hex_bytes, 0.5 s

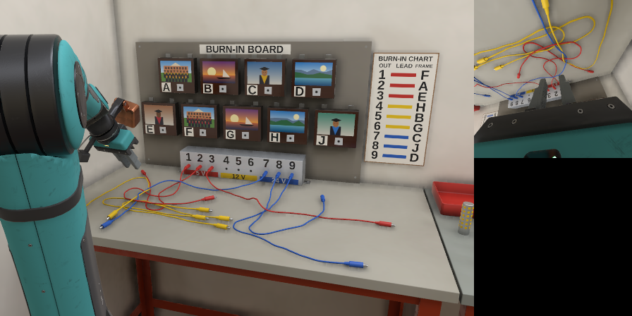R -291 344 1041, 27 81 52, -89 1 46, 24. Camera 1277, 0 30 95, 100 1 0

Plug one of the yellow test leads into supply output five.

85084E73549F87A32EC82
